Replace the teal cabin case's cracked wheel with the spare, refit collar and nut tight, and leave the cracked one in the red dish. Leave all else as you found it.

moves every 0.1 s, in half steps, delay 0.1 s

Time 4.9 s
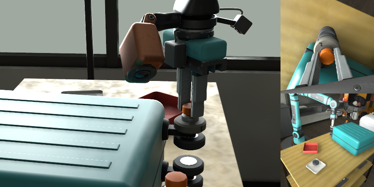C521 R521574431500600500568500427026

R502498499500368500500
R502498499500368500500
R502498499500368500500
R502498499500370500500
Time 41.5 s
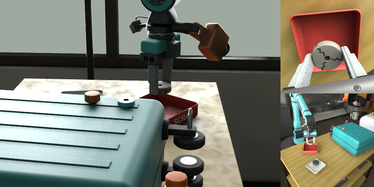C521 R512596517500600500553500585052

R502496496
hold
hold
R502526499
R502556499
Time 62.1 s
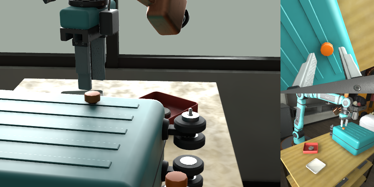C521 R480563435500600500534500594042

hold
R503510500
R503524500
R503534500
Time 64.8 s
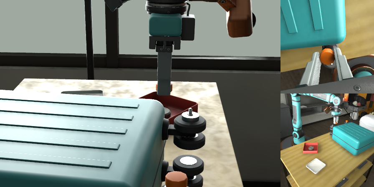C521 R517566432500600500499500600026

R550524497502472499500
R522518498500482500500
R507510499500490500500
hold
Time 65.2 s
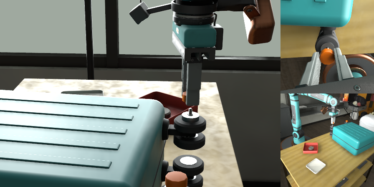C521 R521569431500600500488500599026

hold
hold
R501502502
R503510503
R503516503
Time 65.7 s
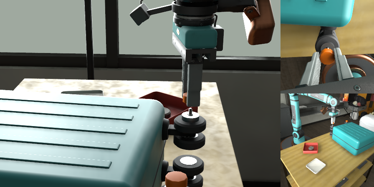C521 R521570431500600500488500599026

R503518500
R503516500
R500514500
R501510502
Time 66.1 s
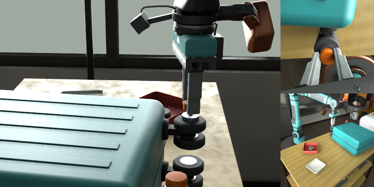C521 R521573431500600500488500599026

hold
hold
R501502502500544500500
R501502502500588500500
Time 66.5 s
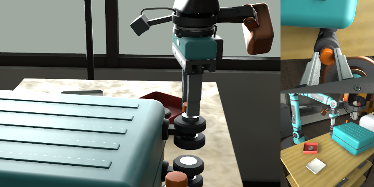C521 R521573431500600500493500600026

R503502500500620500500
R503502500500628500500
R503502500500630500500
R501502502500630500500
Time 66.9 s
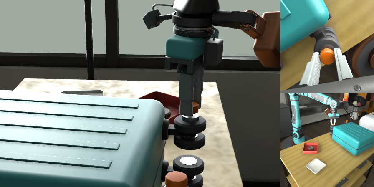C521 R521573431500600500571500571026

R501502502500628500500
R501502502500628500500
R501502502500630500500
R501502502500630500500
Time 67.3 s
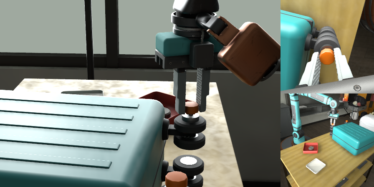C521 R521573431500600500600500510026

R503502500500630500500
R503502500500628500500
R503502500500628500500
R501502502500628500500
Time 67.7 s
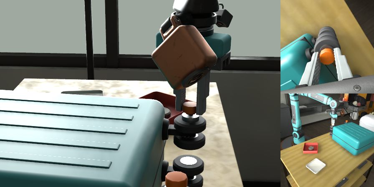C521 R521573431500600500577500437026

R501502502500630500500
R501502502500630500500
R501502502500630500500
R501502502500630500500
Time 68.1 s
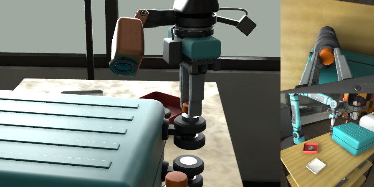C521 R521573431500600500509500400026

R501502502500628500500
R501502502500628500500
R501502502500628500500
R501502502500630500500
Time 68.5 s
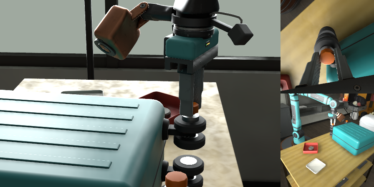C521 R521573431500600500437500423026

R501502502502630499500
R501502502502630499500
R501502502500630500500
R501500502500628500500
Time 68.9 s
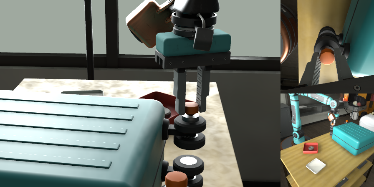C521 R521573431500600500400500491026

R501500502500628500500
R501500502500628500500
R501500502500630500500
R501500502500622500500
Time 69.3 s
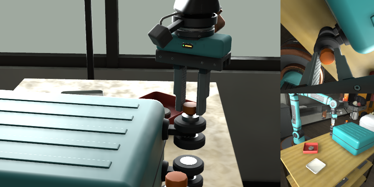C521 R521574431500600500430500571026

R501500502500586500500
R501500502500544500510
R501500502500514500509
hold
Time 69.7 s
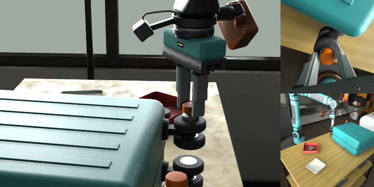C521 R521574431500600500453500588035

R503498500
R503498500500492500500
R503498500500456500500
R501498502500412500500
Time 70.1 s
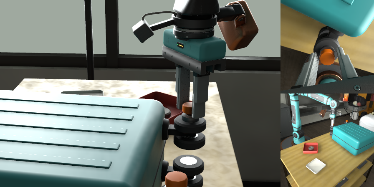C521 R521574431500600500446500584035

R501496502500382500500
R501496502500372500500
R503496500500370500500
R503498500500370500500
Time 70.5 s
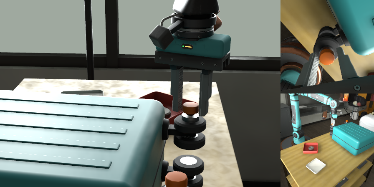C521 R521574431500600500403500525035

R503498500500370500500
R501498502498370501500
R501496502498370501500
R501496502498370501500
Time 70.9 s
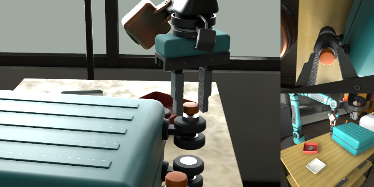C521 R521574431501600500415500448035

R503496500500370500500
R503498500500370500500
R503498500498370501500
R501498502498370501500
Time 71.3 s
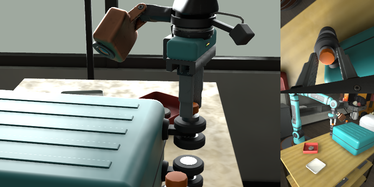C521 R521574431501600501478501402035

R501496502498370501500
R501496502500370500500
R501496502500370500500
R501498502500370500500
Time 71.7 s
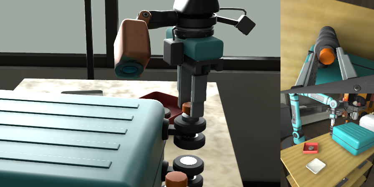C521 R521573431500600501555501416035

R501498502499370498500
R503498500499370498500
R501496502499370498500
R503496500500378500500
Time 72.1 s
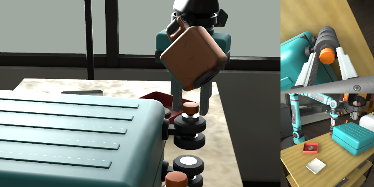C521 R521573431500600500598500481035

R501496502500414500500
hold
R501498502
R501498502500498500465
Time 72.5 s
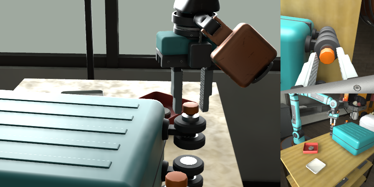C521 R521573431500600500598500519033

R503498500
hold
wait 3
R503498500499546498500
R503498500499590498500
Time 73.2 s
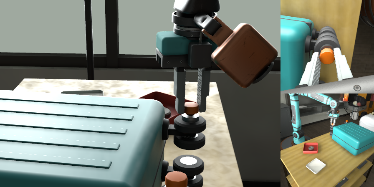C521 R521573431500600500598500519025

R503498500500622500500
R503498500500628500500
R501498502500630500500
R501498502498630501500
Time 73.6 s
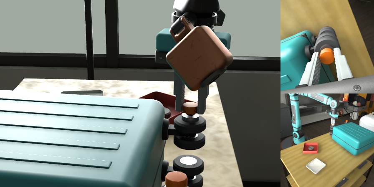C521 R521573431500600500586500450025

R501498502498630501500
R501498502500630500500
R501498502500630500500
R501498502500630500500
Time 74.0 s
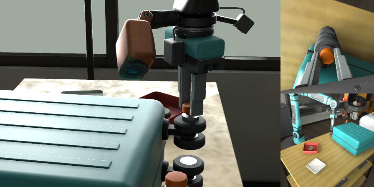C521 R521573431501600500524500403025

R501498502501630502500
R501498502501630502500
R501498502501630502500
R501498502500630500500
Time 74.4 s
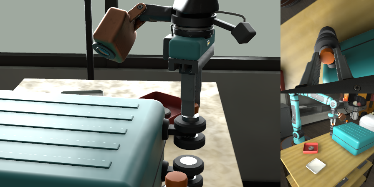C521 R521573431501600500439500421025

R501498502501630502500
R503498503501630502500
R503498503501630502500
R503498503501630502500
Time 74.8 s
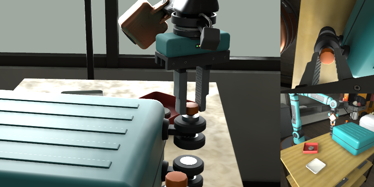C521 R521573431500600500401500489025

R503498503501630502500
R503498503500630500500
R503498503500630500500
R503498503502624499500
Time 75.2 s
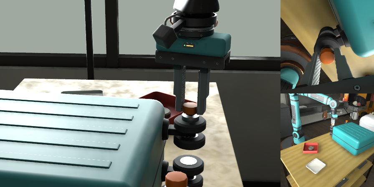C521 R521573431500600499423500564025

R503498503502586499500
R503496503502544499510
hold
hold
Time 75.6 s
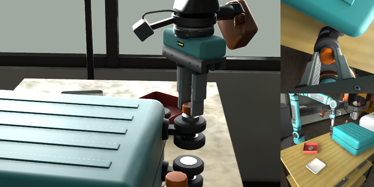C521 R521573432500600500453500588035

R503498500
R503498500500490500500
R503498500500456500500
R503498500500414500500
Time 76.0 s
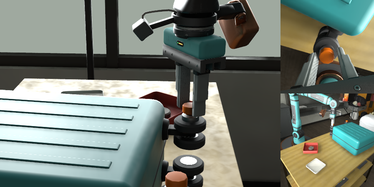C521 R521573432500600500450500587035

R501498502500386500500
R501498502500374500500
R501498502498374501500
R503498500498372501500
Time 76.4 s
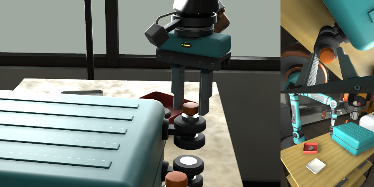C521 R521573432501600500407501536035

R503498500498374501500
R503498500501372502500
R501498502501374502500
R501498502498374501500
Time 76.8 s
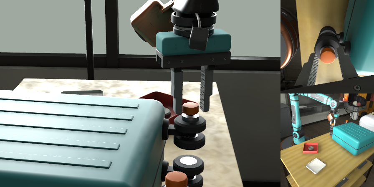C521 R521573432501600500408501460035

R501498502498374501500
R501498502498372501500
R503498500500372500500
R503498500500374500500
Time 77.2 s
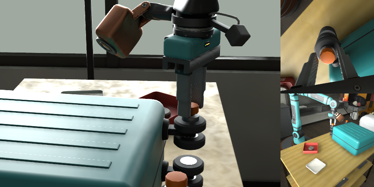C521 R521573432500600500473500404035

R501498502500374500500
R501498502498374501500
R501498502498374501500
R501498502499374498500
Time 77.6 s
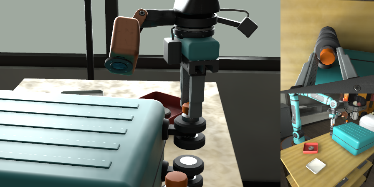C521 R521574432500600500548500412035

R501498502499372498500
R501498502499372498500
R503498500500374500500
R503498500500374500500
